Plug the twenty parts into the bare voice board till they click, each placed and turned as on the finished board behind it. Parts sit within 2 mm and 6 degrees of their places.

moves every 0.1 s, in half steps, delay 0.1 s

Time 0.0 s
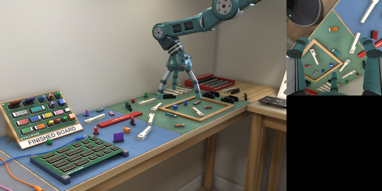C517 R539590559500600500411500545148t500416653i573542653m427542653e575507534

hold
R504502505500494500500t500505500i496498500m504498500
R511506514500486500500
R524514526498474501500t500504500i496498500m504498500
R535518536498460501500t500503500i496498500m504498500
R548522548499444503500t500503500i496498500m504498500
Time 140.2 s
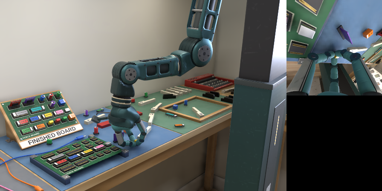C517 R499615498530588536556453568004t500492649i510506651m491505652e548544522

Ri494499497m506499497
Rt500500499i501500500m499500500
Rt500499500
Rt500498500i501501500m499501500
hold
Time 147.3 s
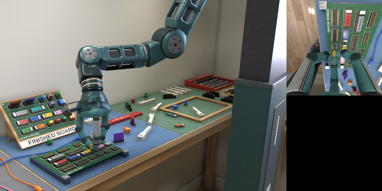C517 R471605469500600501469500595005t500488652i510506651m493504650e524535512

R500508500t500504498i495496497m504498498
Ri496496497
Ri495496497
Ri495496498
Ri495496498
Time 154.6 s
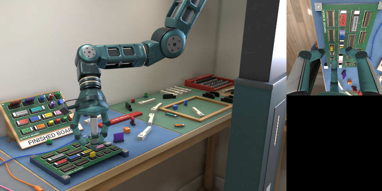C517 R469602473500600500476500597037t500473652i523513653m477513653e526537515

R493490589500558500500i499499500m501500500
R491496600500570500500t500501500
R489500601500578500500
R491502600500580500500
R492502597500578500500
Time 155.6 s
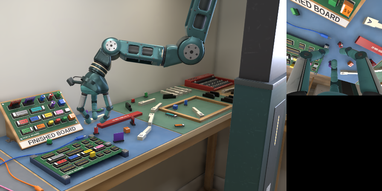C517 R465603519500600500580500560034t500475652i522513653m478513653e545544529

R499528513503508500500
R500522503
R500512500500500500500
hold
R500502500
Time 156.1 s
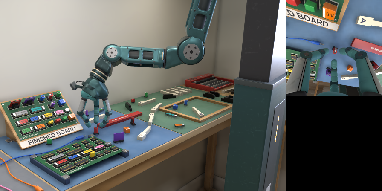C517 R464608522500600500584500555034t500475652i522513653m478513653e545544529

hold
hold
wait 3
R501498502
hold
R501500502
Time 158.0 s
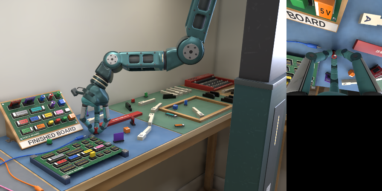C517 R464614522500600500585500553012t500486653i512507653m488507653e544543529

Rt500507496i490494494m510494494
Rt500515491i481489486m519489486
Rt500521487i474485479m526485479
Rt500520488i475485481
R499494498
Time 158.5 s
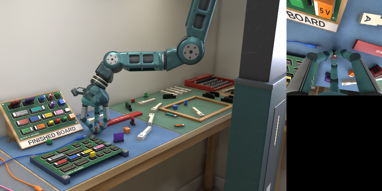C517 R465614523500600500585500553008t500488652i510506652m490506652e544543529

R499488498t500519489
R500474500
R500462500500498500500
R499456496500488500500
R497460490500472500500
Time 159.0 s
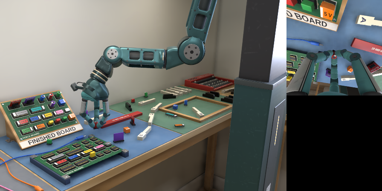C517 R465607522500600500583500556008t500488652i510506652m490506652e545544529

R495466476500448500500
R492472461500428500500
R490480453500416500500
R490486453500412500500
R492490454499412498500
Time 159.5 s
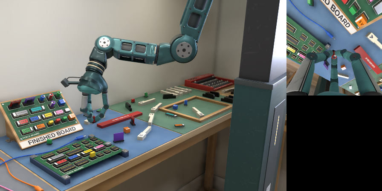C517 R463600513499600500535500594008t500488652i510506652m490506652e535541529

R490494455499412498500
R490498455500410500500
R492500454500412500500
R490506453500414500500
R490510453499420498500
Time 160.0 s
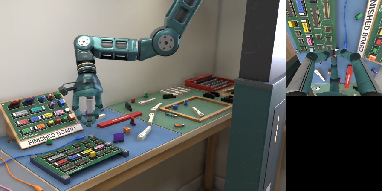C517 R460600501499600500458499591008t500488652i510506652m490506652e519534524

R493516463499434498500
R496518474500452500500
R497524485500472500500
R500524493500488500500
R500516500500496500500
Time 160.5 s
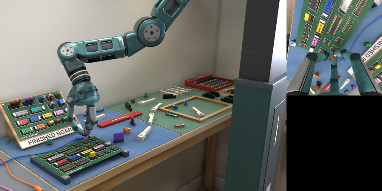C517 R459605495500600500427500569008t500488652i510506652m490506652e508527518

R500508500
hold
hold
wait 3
R500504500
R500510500503500500500
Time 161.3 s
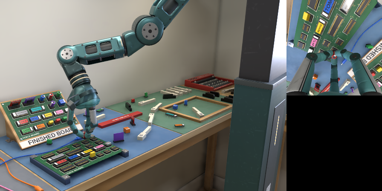C517 R459606495500600500427500568008t500488652i510506652m490506652e508527518

R500512500
R501510502
R501506502
R500504500
R500502500
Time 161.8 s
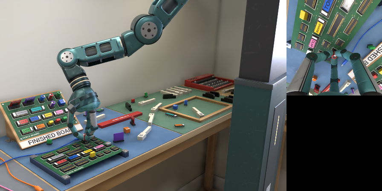C517 R460609495500600501427499568008t500488652i510506652m490506652e507526518

hold
hold
R501508502
R503516500
R506522501
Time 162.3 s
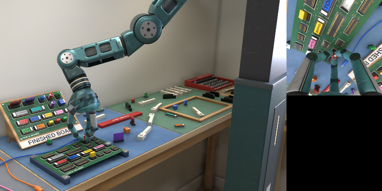C517 R459609495500600501427499568008t500488651i510506652m490506652e506525518

R507528503
R508528501
hold
R504512502
R501498502
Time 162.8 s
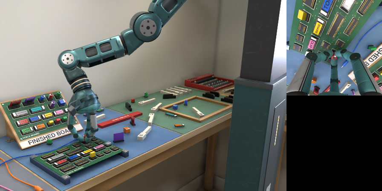C517 R459610495499600501427499568007t500488651i510506651m489506651e505525518

R500496500
hold
hold
R500496500500500500500t500515492i481489487m520489487
R500492500t500505497i493496496m507496496
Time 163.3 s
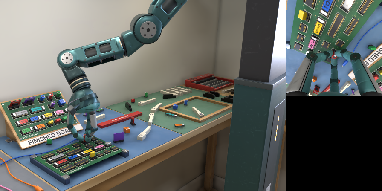C517 R459609495500600501427499568008t500488651i510506652m489506652e506525518

R500488500t500499500i500500499m499500500
R500482500t500499500i501500500
R501468502500500503500t500499499i501500499m499501499
R504462505499498506500t500499499m500500499
R505466511494494519500t500499500i502501500m499501500
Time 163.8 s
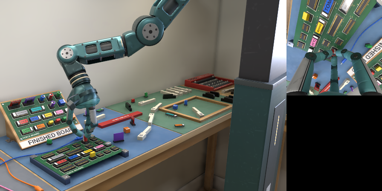C517 R459604495498600501427498568012t500485651i512507651m488507651e510528519

R507472517492490533500t500499501i502501501m498501501
R514474527490488544500t500499501i502501501
R519472540493482555500t500499501i502501501
R524472554497478564500
R527474572509472567500t500499500
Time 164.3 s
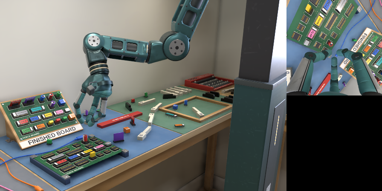C517 R462596503459591491424471559016t500484652i514508652m486508652e538542526

R529478585525468566500
R530484597544464547500
R531490604558462525500
R529496605566462506500
R529502605571462496500
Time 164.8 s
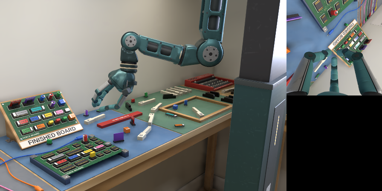C517 R468592525432573500428433520017t500483652i515508652m486508652e559545528

R528504603572460487500
R528506603573460482500
R527510602568460475500
R527512599564458469500
R526508597558456461500
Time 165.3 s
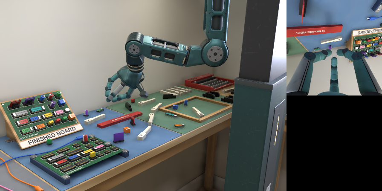C517 R477593554440577523425456450017t500483652i515508652m486508652e564545528

R523500597554456456500
R523496600546454452500
R525496603539450447500
R525498606530448446500
R526504607522446445500
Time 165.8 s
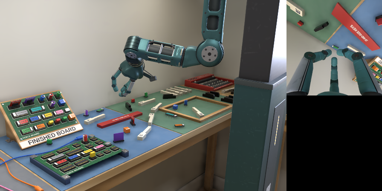C517 R484593580463587531450510414017t500483652i515508652m486508652e560545528

R525512610510444446500
R526520612501444447500
R525532610493446453500
R523542607487450458500
R518544583485460469500
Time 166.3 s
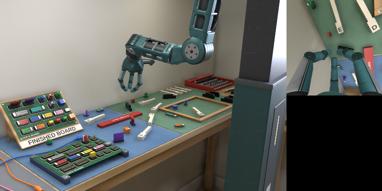C517 R492600607491598519503519402017t500483652i515508652m486508652e549544537

R510542555486472481500
R506538525490484490500
R503532510495492494500
R501520502499498498500
R498510501
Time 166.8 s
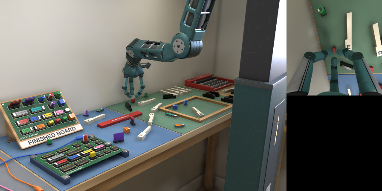C517 R494609614500599510519510402017t500483652i515508652m486508652e543542545

hold
hold
hold
hold
R497504500500498500500
R494510499500494500500
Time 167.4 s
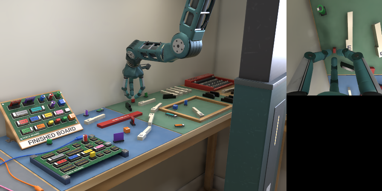C517 R494610614499599510519510402017t500483652i515508652m486508652e543542545

R496516501
R498520501
R500518500
R500514500
R500508500
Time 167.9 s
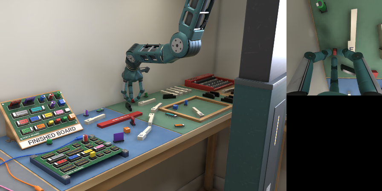C517 R493613615499599510521510403017t500483652i515508652m486508652e542541546

hold
hold
R500502500t500502500i498499500m502499500
R500504500t500504500i496498500m504498500
Rt500504500i496497500
Rt500504500i496498500m503498500
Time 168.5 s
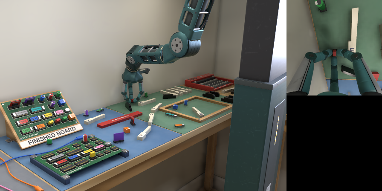C517 R493615615499599510521510403011t500486652i512507653m489507653e542541546

Rt500503499i496498498m504498498
Rt500505497i492495495m507496496
Rt500508496i489494493m510495494
Rm507496495
Rt500504498i494496497m503498499
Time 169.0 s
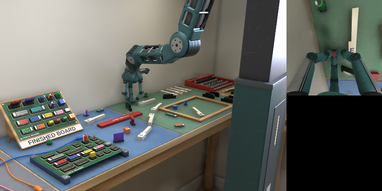C517 R493615615499599510521510403005t500488652i510506652m493504650e542541546

R500494500i494496496m502499499
R500488500
R500472500m503498498
R499456496501502502500
R499442481509512509500
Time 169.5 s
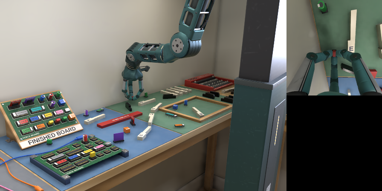C517 R493611615499599511521511403006t500488652i510506652m493504650e543541546

R498440460517522520500
R494444427521536532500
R492448400522548544500t500506497i492495496m504497498
R490460387514556554500t500507497i491494495m505497497
R488472385506556560500i491494495m506496497
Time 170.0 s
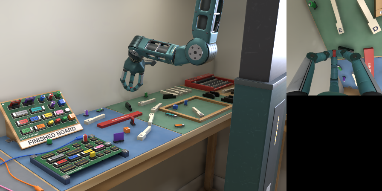C517 R491595596476592530482526405005t500488652i510506652m493504650e559545529

R488484388493556562500i491494495
R488494391478554562500i491493495
R489504392465554560500i491493494
R489508392457552556500t500507496i491493494
R488506395448548550500i491493494
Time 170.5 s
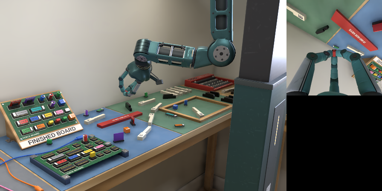C517 R487593568447578533434487426005t500488652i510506652m493504651e572544527

R488502398440544543500i491493494
R487496401431542535500i491493495
R487492401426542527500i491493495
R486492399420542516500i491493495
R486496399417542505500i491493494
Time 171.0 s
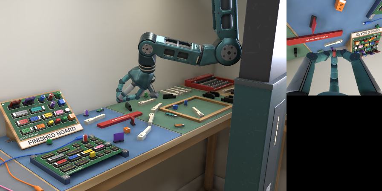C517 R484592544434574515426439472005t500488651i510506652m493504651e575543528

R483500398419542494500i491493494
R482506397422544485500i491493494
R482510397428546473500i492493495
R483512394434548464500i492493495
R481508392444550457500i492493494
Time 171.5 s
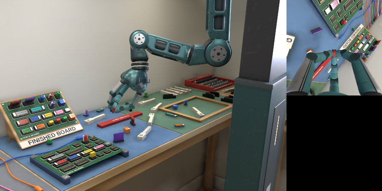C517 R480594515446583487423458548005t500488651i510506652m493504651e563545528

R481506392454552450500i492492494
R481504388467554445500i492492494
R480506386478556442500i492492495m505497497
R480518386489554441500i492492495
R483530394500550446500i492492495
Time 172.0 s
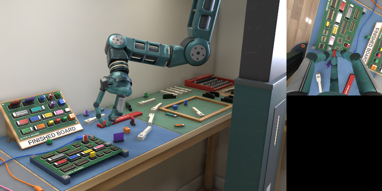C517 R477595489477596482445502583005t500488651i510506652m493504651e548544527

R487536418507538458500i492492494
R492538449508526470500i492492494
R497538475505516484500i492492494
R499534491i492492495
R500522500i492492495
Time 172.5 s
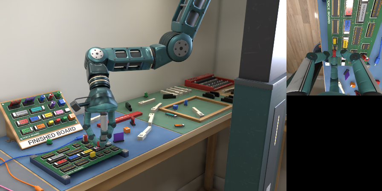C517 R475606474502600490470510595005t500488651i510506652m493504651e531539518

R500510500t500504498i495494496m501499499
Ri495494496
Ri495494496
Ri495494496
Ri495494496
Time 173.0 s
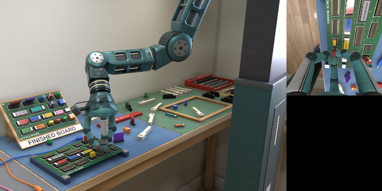C517 R475607474501599490470510595006t500488651i510506651m492504651e531539518

Ri495494497
Ri495494497
Ri494494497
Ri494493496
R500500500502500499500i494493496
R496504498505504496500i495493496
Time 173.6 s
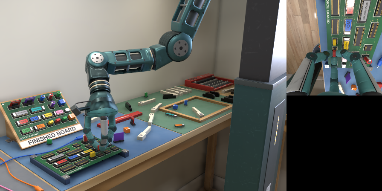C517 R475607474501600490470510595006t500488651i510506652m492504651e530539518

R495508496511506495500i495493496
R498510497i495493496
R502508499i495493496
R503506500500502500500i495493496
R501504502i495493496
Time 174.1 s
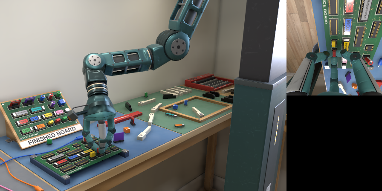C517 R475609474504600495473506596006t500488651i510506652m492504651e528538517

R500504500i495493496
Ri495493496
Rt501505498i495493496
R500500500t501506497i494493495m503498498
Rt501505498i495493496m501499499
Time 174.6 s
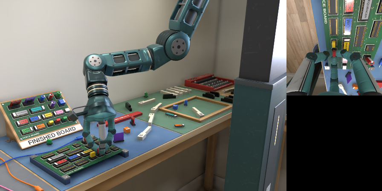C517 R475610474503600495474506596005t500488651i510506652m493504651e528538517

Rt500504498i496495497m501499499
Rt500501499i498498499m501500500
Rt500499500i501500500m499500500
Rt500499500i501501500
Rt500498500i502501500m498501500
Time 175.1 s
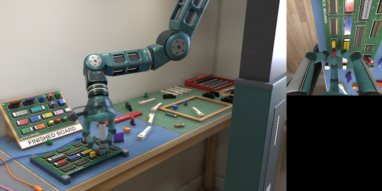C517 R475610474504600495474506596008t500486651i511507652m492505650e528538517

Rt500497500i502501500m497501500
hold
Rt500499500i502501500m497502501
Rm496502501
R500492500502500503500t500499501i502501501m496502502
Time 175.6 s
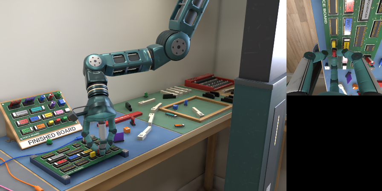C517 R475610474504600495474506596014t500484651i514508652m489507651e528538517

R500486500505500504500
R502482499505500504500m498501501
R502484499505500504500
R502488499505500504500
R500492500
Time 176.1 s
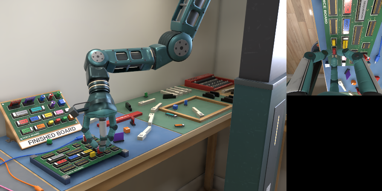C517 R475606474500600499473501596018t500483652i515509653m485509653e531539516

hold
hold
hold
R497500502t500505500i495497500m505497500
R496500505
R495502506t500505500i495497500m505497500
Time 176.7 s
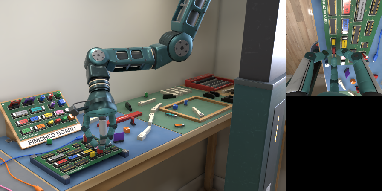C517 R474605474500600500473500596011t500486653i512507653m488507653e530539516

R496502505t500505500i495497500m505497500
R497504502t500505500i495497500m505497500
R498506501t500505500i495497500m505497500
R501510502i497498499m503498499
R504518502t500505498i492496496m508496496
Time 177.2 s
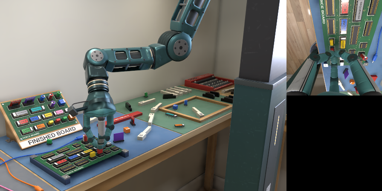C517 R474606475500600499473501596000t500492653i507504654m493504654e530539516

R505526504t500511494i485491490m515491490
R505530506t500515491i478488485m521488485
R506532508t500515492i478487484m522487484
R504528509t500515492
R501514509
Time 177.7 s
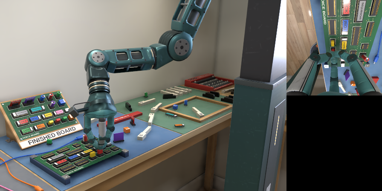C517 R474607474499600498473502596000t500495651i506504653m494504653e530539516

R497500507
R498498504
R500498503
R501498502
hold
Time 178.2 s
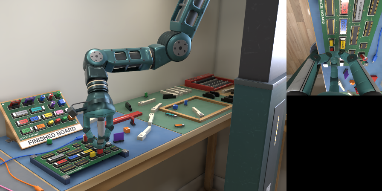C517 R474606475500600500473500596000t500494652i506503653m494503653e530539517

hold
hold
Rt500513493i481489487m518489487
R499500498t500506497i490494494m510494494
Rt500502499i496497498m504498498
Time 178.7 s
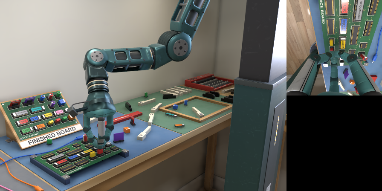C517 R474606475500600500473500596000t500494652i506504653m494504653e530539516

Rt500502498i496497497
Rt500502498
Rm505497497
Rt500501499i497498497m503498497
R500496500t500493500i505503499m495503499
R500492500t500484501i513508500m487508500
R501488502t500483501i515509501m484509501
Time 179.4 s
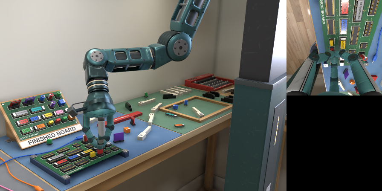C517 R474606475500600500473500596002t500491651i508505652m492504652e530539516

R505486511502498503500m488507501
R511484529503494508500i506503500m494503500
R519482553505490514500
R527480579508486519500
R535480600514484522500
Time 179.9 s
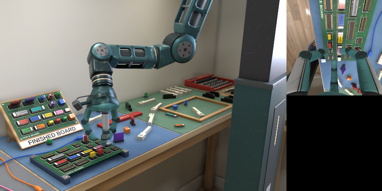C517 R475602480494600501470497595036t500474652i522513653m477513653e535541519

R538484618518484524500t500501500i499500500m501500500
R539488630519482523500
R540492634522480521500
R538496635524478520500
R537500636527476517500
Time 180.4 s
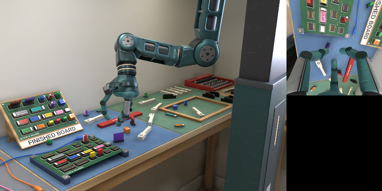C517 R485598514471595514457474586034t500475652i522513653m478513653e562545528

R538500635528474514500
R540500634530470511500
R544500633531468505500
R548502631530466501500
R554502629530464493500
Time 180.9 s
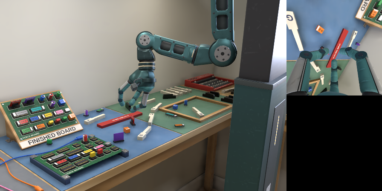C517 R496597549457587525441452564034t500475652i522513653m478513653e572544523

R561502626529462489500
R571500622524464482500
R577502617520466476500
R586502613515468469500
R593504605510472466500
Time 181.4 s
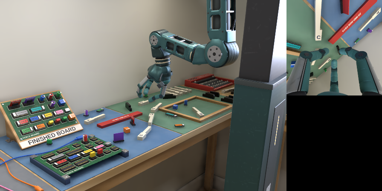C517 R513598579459587528418451531034t500475652i522513653m478513653e566544521

R599506599503476463500
R604508593495480462500
R609514586486482461500
R612522580478486459500
R598528565474490464500
